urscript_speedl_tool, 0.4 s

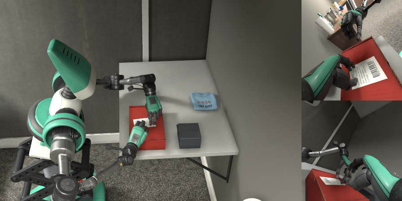R -51 1250 1400, 25 43 87, 30 -89 35, 22, tips 16 28 124, 24 65 125, 6 65 125, -10 41 66, -22 39 60. L 0 1298 1519, -1 100 2, -30 -2 95, 30, tips 15 -26 124, 25 -73 127, 7 -71 127, -10 -40 66, -21 -39 60. Base. Camera 1381, 0 61 79, 100 0 0

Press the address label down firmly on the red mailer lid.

speedl(in_tool([0.000, 0.000, 0.000, 0.00, 0.00, 0.00]), a=5) # right
rq_move(196) # right
set_thumb([0.000, 0.000, 0.000]) # right
set_index([0.000, 0.000, 0.000]) # right
set_middle([0.000, 0.000, 0.000]) # right
set_ring([0.000, 0.000, 0.000]) # right
set_little([0.000, 0.000, 0.000]) # right
speedl(in_tool([0.058, 0.006, -0.003, -0.02, -0.01, 0.00]), a=5) # left
rq_move(186) # left
set_thumb([0.000, 0.000, 0.000]) # left
set_index([-0.003, 0.013, -0.003]) # left
set_middle([-0.003, 0.010, -0.001]) # left
set_ring([0.000, 0.000, 0.000]) # left
set_little([0.000, 0.000, 0.000]) # left
set_base([0.000, 0.000, 0.000])
